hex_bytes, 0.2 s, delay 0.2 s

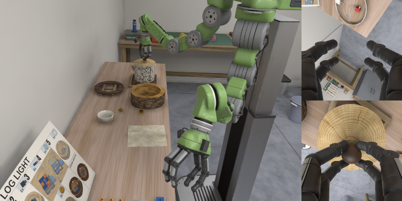R -26 576 1718, 0 100 0, -50 0 87, 11, tips 20 -12 145, 18 14 145, -18 12 145, -18 -12 145. L 101 526 493, -32 81 -50, 85 47 22, 51, tips 18 33 147, 18 -33 147, -18 -33 147, -18 33 147. Base. Camera 779, 1 48 88, 100 -3 0

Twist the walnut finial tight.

800800800800800800FFF80C7B282680085983380085B8348007A5833800800800800800800986800800800800800800800800800800800800800800800
